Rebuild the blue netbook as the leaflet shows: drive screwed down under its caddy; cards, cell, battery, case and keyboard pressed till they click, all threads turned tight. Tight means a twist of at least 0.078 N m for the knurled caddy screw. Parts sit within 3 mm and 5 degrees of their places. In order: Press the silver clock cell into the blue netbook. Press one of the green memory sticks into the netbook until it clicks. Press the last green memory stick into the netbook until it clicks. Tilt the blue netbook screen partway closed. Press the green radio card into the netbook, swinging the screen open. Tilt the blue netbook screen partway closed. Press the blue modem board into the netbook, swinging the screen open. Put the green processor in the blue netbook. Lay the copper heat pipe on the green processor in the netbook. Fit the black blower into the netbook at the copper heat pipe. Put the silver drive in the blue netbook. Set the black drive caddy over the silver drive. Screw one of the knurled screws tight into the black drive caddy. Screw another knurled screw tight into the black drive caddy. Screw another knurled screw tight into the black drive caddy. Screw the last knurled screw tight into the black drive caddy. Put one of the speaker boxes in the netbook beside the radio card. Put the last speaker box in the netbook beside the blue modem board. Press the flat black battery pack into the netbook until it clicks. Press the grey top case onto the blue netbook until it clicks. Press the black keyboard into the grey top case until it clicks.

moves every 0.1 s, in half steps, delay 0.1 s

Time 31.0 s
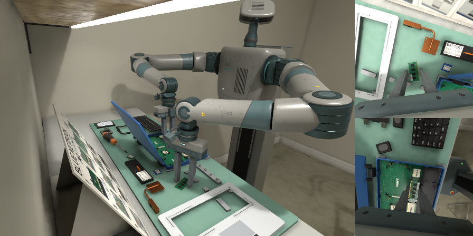C520 R495612472505599490583502556028e448529549 L512614396500600500415500552040e591535367

L500500500
hold
R501512504
R501504504
R501498504
R501496504
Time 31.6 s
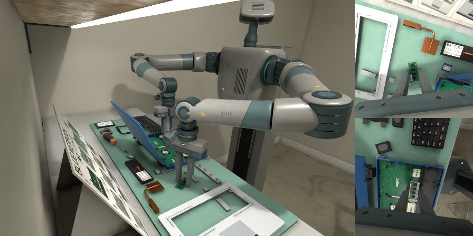C520 R495612472505599490583501556028e448529549 L512614396500600500415500552029e591535367

hold
hold
hold
R501500502
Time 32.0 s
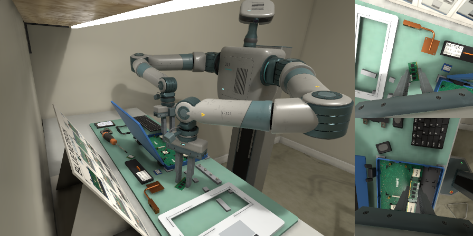C520 R495612472505599491583501556028e448529549 L512614396500600500415500552029e591535366

R501502502 Le497510499
R501508502
R501514502
R501518502
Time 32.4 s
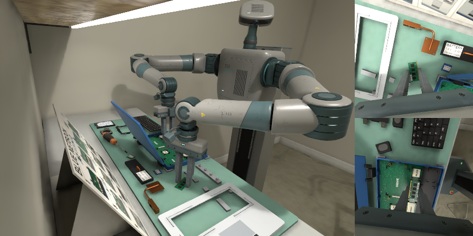C520 R495612472505599491583501556028e448529549 L512614396500600500415500552029e591536366

R501522502
hold
hold
hold
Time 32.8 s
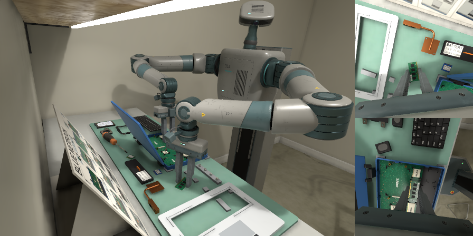C520 R495613472505599490583501556028e448530550 L512614396500600500415500552029e591536366

R501526504
R501530504
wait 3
R501516502
R501502502
R501500502
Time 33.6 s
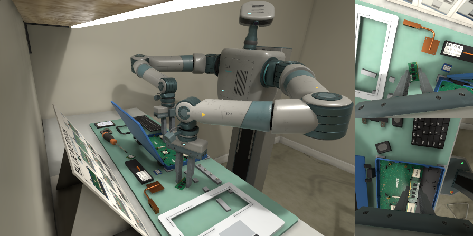C520 R495613472505599491583501556028e448530550 L512614396500600500415500552029e591536366

R501498502
hold
hold
hold
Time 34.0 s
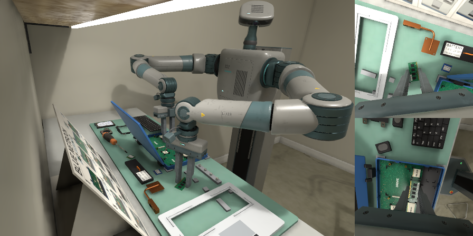C520 R495612472505599491583500556028e448530549 L512614396500600500415500552029e591536366

R501498502
R501500502500500500500
R501500502
hold
R501500502500500500510
R501500502500500500508
hold
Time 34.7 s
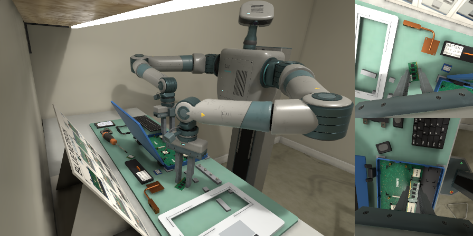C520 R495612472505599491583501556031e448530550 L512614396500600500415500552029e591536366

hold
hold
R501494504503500503500
R501490504508500506500
R501484504513500508500
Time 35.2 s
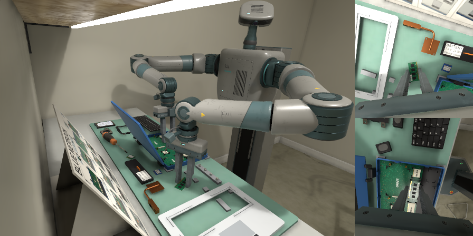C520 R495612472505600492583500556036e448530549 L512614396500600500415500552029e591536366

R501482502514500510500
R503486501511500507500
R501492502506500504500
hold
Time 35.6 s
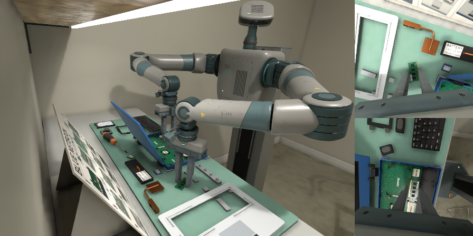C520 R495609473500600499583500556036e449526543 L512614396500600500415500552029e591536366

hold
R501498502500500500463
hold
hold
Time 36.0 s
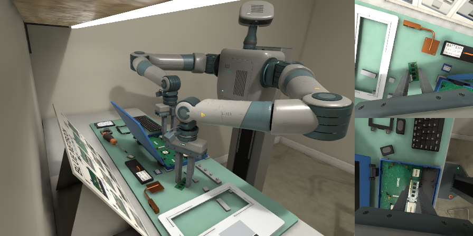C520 R495609473500600500583500556018e449526542 L512614396500600500415500552029e591536366

hold
hold
R501506502
R501514502
R501522502
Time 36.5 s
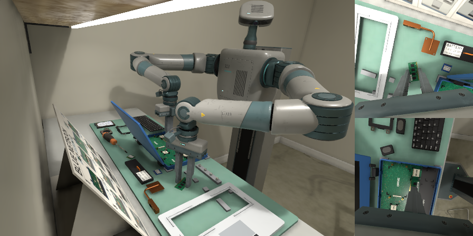C520 R495610473500600500583500556000e449526542 L512614396500600500415500552029e591536366

R503522501
R503518501
hold
hold
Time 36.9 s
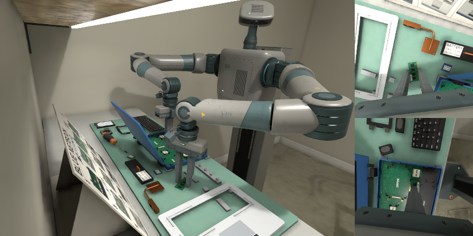C520 R495611473499600500583501556000e449527542 L512614396500600500415500552029e591536366

R503494501 L499480503
R499470503 L498460507500498500500
R484444502 L497438529500484500500
R463422505 L498432560500468500500
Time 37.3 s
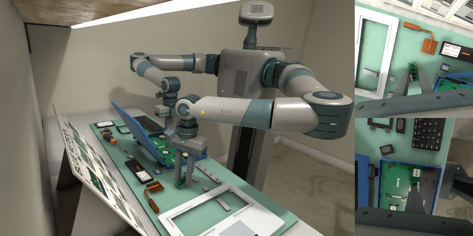C520 R494609472500600500583500556000e449527542 L512611396500600500414500551029e591535366

R429416508 L494442598500448500500
R400414510499500498538e490448563 L491460624500436500500
R376418514496500495500 L489478636501426497500
R367422515490500489500 L488490640502422499500e412500538
